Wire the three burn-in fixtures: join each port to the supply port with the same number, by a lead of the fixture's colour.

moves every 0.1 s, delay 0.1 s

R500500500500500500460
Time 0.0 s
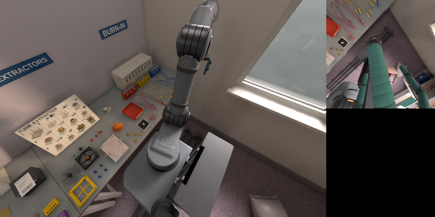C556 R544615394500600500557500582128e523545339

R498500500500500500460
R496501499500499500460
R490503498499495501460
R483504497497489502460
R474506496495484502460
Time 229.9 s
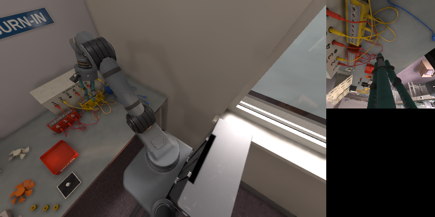C556 R389639365480594472581532550024e445557345

R520503496506476495500
R521503498505476496500
R522503500504476497500
R522504502504476499500
R522505504503477500500
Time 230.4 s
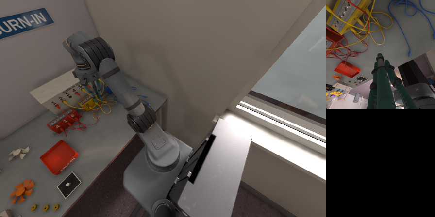C556 R401641364499598478551519584024e445556343

R523505506501478500500
R523505508500478501500
R523505510498478501500
R523505512497478501500
R522506513496479501500
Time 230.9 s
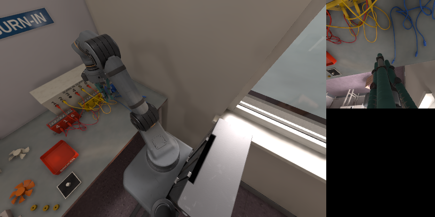C556 R413644368506598480511520597024e450555344

R522506514495479500500
R521506516494479500500
R520507517493480500500
R520508517493480499500
R520508518493480498500
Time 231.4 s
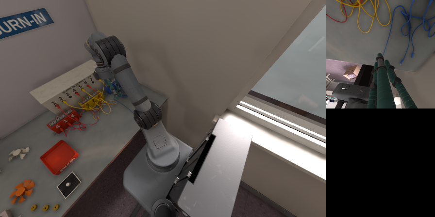C556 R425647377515595473473530591024e452559353

R518508518493481498500
R517509519492481497500
R516509519492480496500
R515509519493480495500
R515510519494480495500
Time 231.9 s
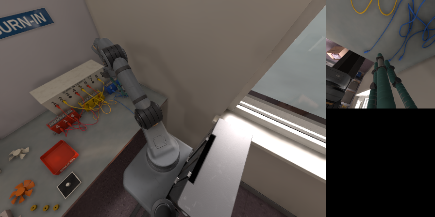C556 R435652388531589468444545570024e448572365

R514510519494480495500
R514511519494479494500
R513512519495479494500
R512512519496478495500
R512513518497478496500
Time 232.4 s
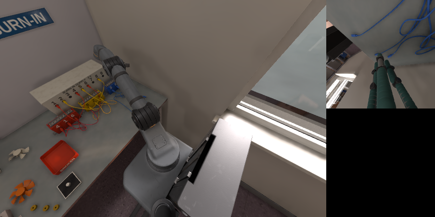C556 R442658398551582474428557539024e441588371

R512517519498481497500
R511520519499485498500
R508520515500491499500
R505519509501496500500
R502513504
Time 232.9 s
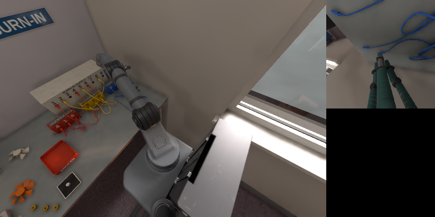C556 R448668407560579487423562516024e439594372

R500506502
R499502501
hold
hold
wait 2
R505501500
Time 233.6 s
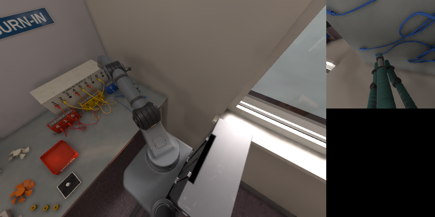C556 R448671408560579488423561516024e439596372

R511503499499500499500
R515506498499500497500
R516509497499500495500
R515511498498500493500
R512511499498500493500
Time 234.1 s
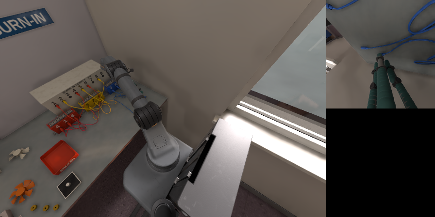C556 R454673407563576487425565516024e441595373

R508510499499500494500
R505509499499499496500
R502507499499499498500
R501505500500500499496
R501503500
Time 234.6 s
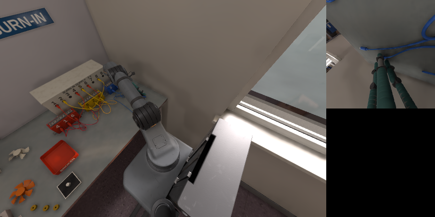C556 R458678407570570485432572513024e439603374

R501502500500500500478
R500502500
hold
R500502500
hold
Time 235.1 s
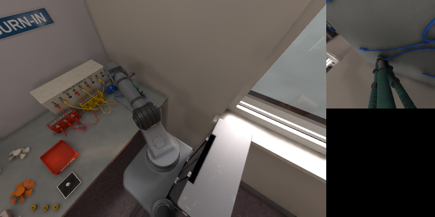C556 R459679407571569485432572513015e439604375

hold
hold
hold
R500499500
R500495500
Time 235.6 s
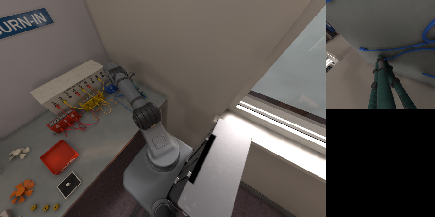C556 R459680407571569486432572513014e439604375

R500484499500501500500
R499473496500504501500
R498469493501513504500
R498470491502522506500
R497474490504528510500
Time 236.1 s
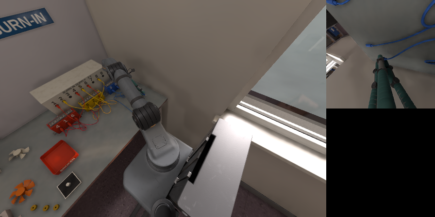C556 R458669405567572480431570520014e441597375

R496477488507530512500
R496479486510530513500e537450497
R493481486512530513500
R490483486513530512500
R488484486515530511500
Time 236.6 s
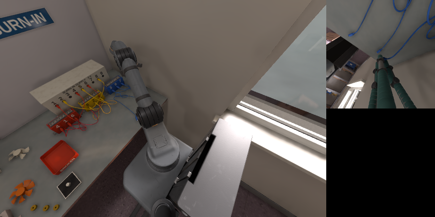C556 R455657399533588465441548565014e457577374

R485485485516530508500
R483486486515531506500
R480488488513531504500
R478490489512531502500
R476491491509532499500
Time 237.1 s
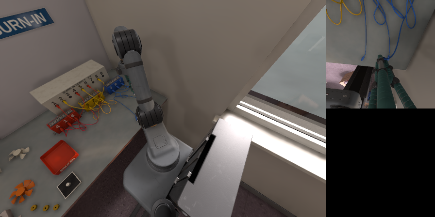C556 R447649391502598482486518597014e468554355

R473491492506533499500
R471493495502533499500
R470494498500532500500
R470495500497532502500
R470495501494532505500
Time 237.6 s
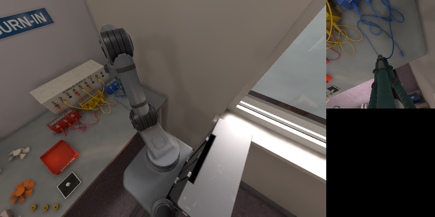C556 R432644388497600492545508589014e462550345

R470497503492531508500
R470498506492529510500
R471498507493529512500
R472498507494529514500
R473499508495528516500
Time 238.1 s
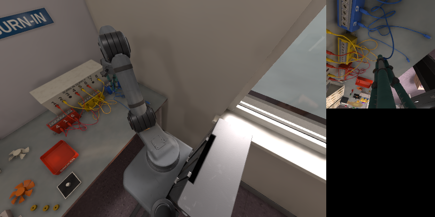C556 R415643389476596486584528547014e459554350

R473500509496527517500
R472500509498528518500
R473501510500528518500
R474501510502528516500
R474502511503528514500
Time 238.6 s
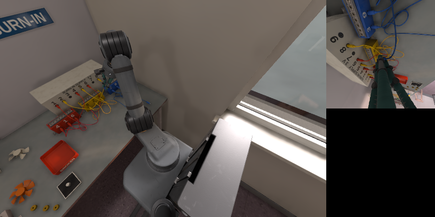C556 R400643394443582501582557498014e461552346

R473504513504528511500
R473505514504525507500
R475506514502516503500
R478506513501507501500
R486504510
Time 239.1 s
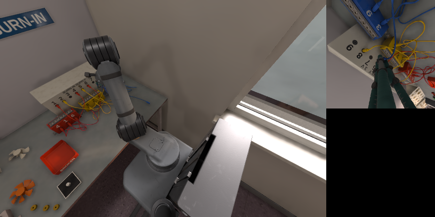C556 R385645401436570532562571468014e451553339

R493501506
R497499501501500500500
hold
hold
hold
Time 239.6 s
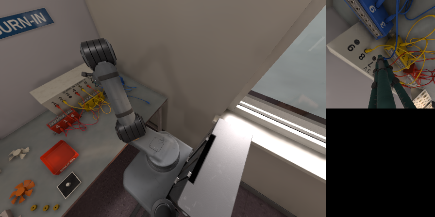C556 R380646404436569534561572467014e448555340

hold
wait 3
R499501502
R497501503500500499500
R494501504499501498500
R493501505499501498500
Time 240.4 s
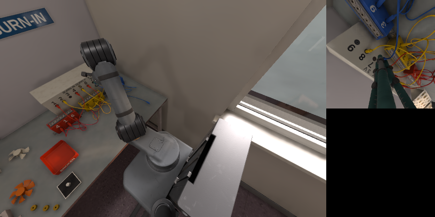C556 R379646404437570533562571467014e447555340

R493500505
R494500505
R494500504500500500500
R494500504
R494500504
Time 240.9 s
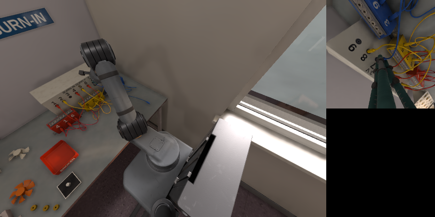C556 R376646407439572533563570466014e446557343

R493499505
R491500506
R489501508
R490501507
R489501507
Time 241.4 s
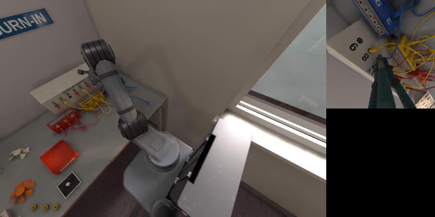C556 R373646409439572533564569466014e444558345

R490501507
hold
R493501504
R497501501
R499501500
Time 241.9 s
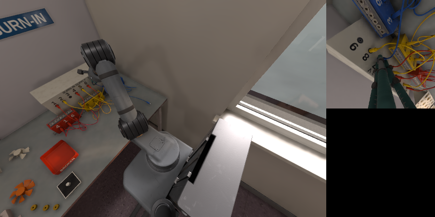C556 R373646409439572533563569466014e444558345

R500501499
hold
hold
hold
hold
R500500499500500499510
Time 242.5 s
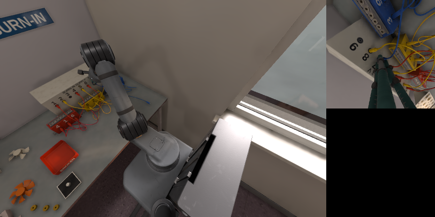C556 R374646408438571534563570466014e445558344

R500500499500500499505
hold
hold
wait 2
R501499499500500500505
R505497497
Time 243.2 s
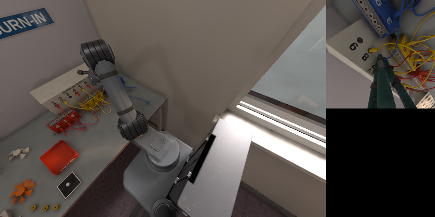C556 R374646408439572534563570466019e445558343

R513493492500498500500
R522490487499495500500
R528490485499486498500
R530492484498477495500
R532495484497473492500
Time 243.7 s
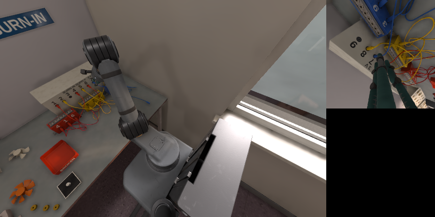C556 R382642403437573527567569473024e452553342

R533497484497471490500
R534498484498471489500
R534499485499472488500
R535499486501471488500
R536500486502471489500
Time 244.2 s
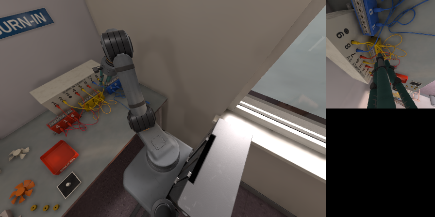C556 R400639394446584494583555511024e462553350

R536502487502471490500
R536503488503471491500
R536503489504470493500
R537504490503470495500
R538505492502469497500
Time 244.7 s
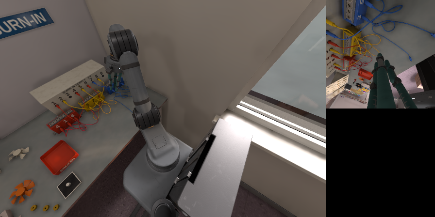C556 R419640387470592476572538558024e466554354

R537507495500468498500
R535508497498468499500
R533510500496468501500
R532511502494468501500
R530512504492468501500
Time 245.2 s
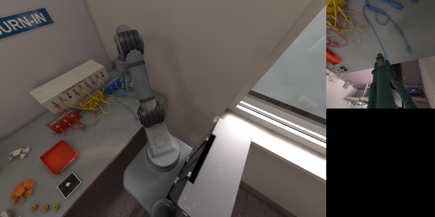C556 R439644385489593464527538589024e470557361

R526513507489468500500
R523515509488468498500
R520517510487468497500
R517518510487468496500
R513519511488467494500
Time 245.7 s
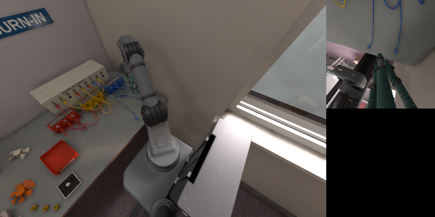C556 R453651389517583447475556579024e465576376

R510521511490468493500
R507524510492469493500
R507526510494471493500
R505527509497480495500
R503527507500490498500e488515497
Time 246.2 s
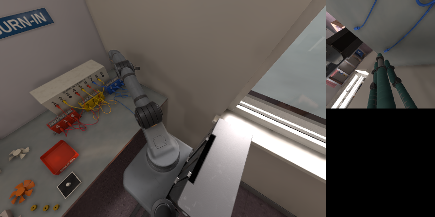C556 R459664395556569455446572543024e447600379

R502519504
R499509502
hold
hold
R500500500
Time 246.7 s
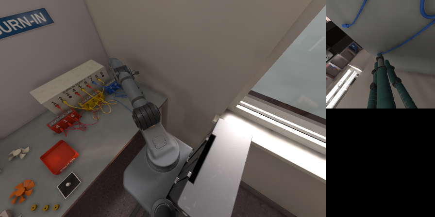C556 R460672397561568460444573538024e444606378

hold
hold
R505501498499499500500
R509503495499499499500
R512505492498500498500
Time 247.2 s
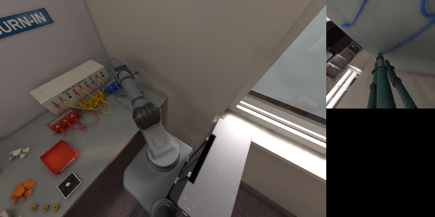C556 R460672396562568460443574537024e445604378

R513507491497500496500
R512508493497500495500
R510508494496500495500
R507508496496500495500
R504508497
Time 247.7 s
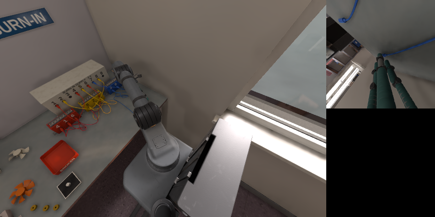C556 R467676392566561456449579533024e446606379

R502506498499500498500
R501504499500500499496
R500504500500500500500
R500503501500500500476
hold
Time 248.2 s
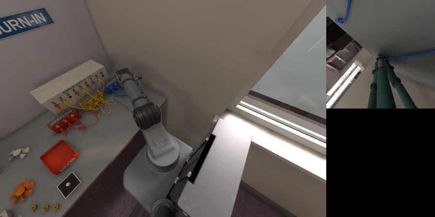C556 R468679391568557455452582531020e445611379

R500502500
hold
hold
hold
hold
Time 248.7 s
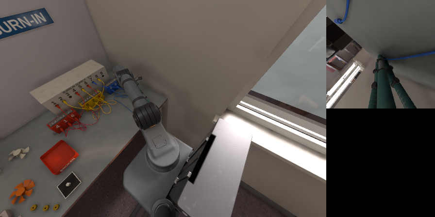C556 R468680391569557455452582531015e445612379

hold
R500498500
R500494500
R500482499500501500500
R500472496500504501500
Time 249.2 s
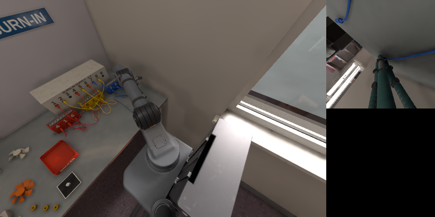C556 R468678391568557455452582531014e445610379

R499468493503514504500
R498468491506523506500
R497471489509529509500
R496475488512531510500
R493478488515531510500
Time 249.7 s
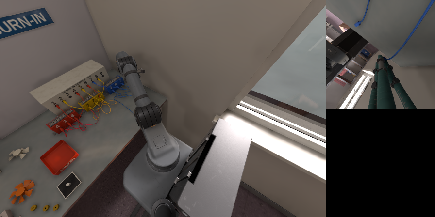C556 R467662388547568443457574553014e456590380

R490480489518530508500
R487482490519530505500e525446463
R485483492518530503500
R483485495517531502500
R479486496516531500500
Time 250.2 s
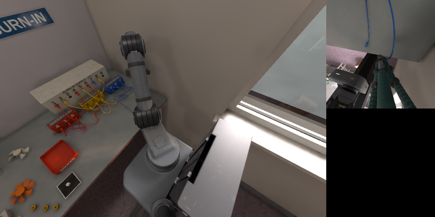C556 R461651382505590456492545589014e471560364

R475488499513532497500
R473489503509533496500
R472491507505533497500
R471493511502533499500
R470494514498532502500
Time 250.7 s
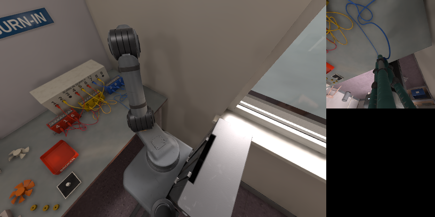C556 R448645383488597479549524584014e469550345

R469495516496531505500
R470496519495531509500
R471497520494530511500
R472498521495528514500
R472499522496527516500
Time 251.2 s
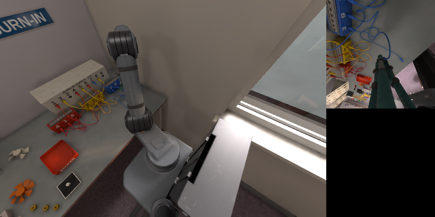C556 R431642392468593483584536540014e467553350

R473500522497527517500
R474500522499526517500
R474501522501526518500
R473502522502526518500
R474502522504527516500
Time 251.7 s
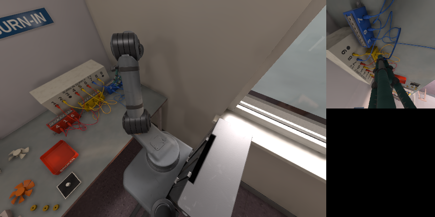C556 R415642403436577503577564495014e468555351

R474503523505527514500
R473504523505526511500
R473505523505524507500
R474506521503516503500
R477505518501507500500
